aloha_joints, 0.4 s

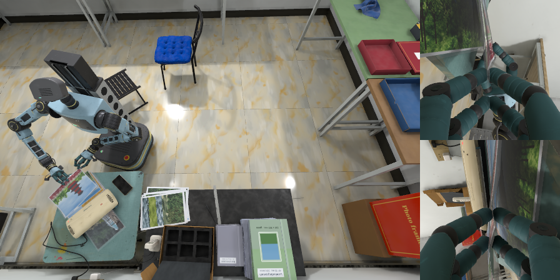R joints 55 59 -105 92 -148 -34 30, 467 -128 55, 43 88 -21, -19 -14 -97, 0, tips 18 -4 132, 19 10 132, -19 8 133, -19 -6 132. L joints -15 11 -63 105 -86 -42 -98, 339 -93 70, 91 -38 -17, 16 -7 98, 0, tips 19 4 132, 19 -9 132, -19 -5 132, -19 5 132. Torso joints 310. Base. Camera 517 1009 1462, -41 -13 -90, -26 97 -2
[-0.268, 0.199, -1.108, 1.829, -1.504, -0.731, -1.709, 0.00, 0.019, 0.004, 0.132, 0.019, -0.009, 0.132, -0.019, -0.005, 0.132, -0.019, 0.005, 0.132, 0.967, 1.029, -1.838, 1.604, -2.583, -0.600, 0.524, 0.00, 0.018, -0.004, 0.132, 0.019, 0.010, 0.132, -0.019, 0.008, 0.133, -0.019, -0.006, 0.132, 0.310, 0.000, 0.000, 0.000]

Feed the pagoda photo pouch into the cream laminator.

[-0.269, 0.200, -1.109, 1.830, -1.505, -0.732, -1.709, 0.25, 0.019, 0.022, 0.131, 0.019, -0.022, 0.131, -0.019, -0.020, 0.131, -0.019, 0.020, 0.131, 0.966, 1.029, -1.837, 1.604, -2.581, -0.599, 0.523, 0.00, 0.018, 0.023, 0.115, 0.019, -0.030, 0.104, -0.019, -0.029, 0.104, -0.019, 0.030, 0.105, 0.310, 0.000, 0.000, 0.000]
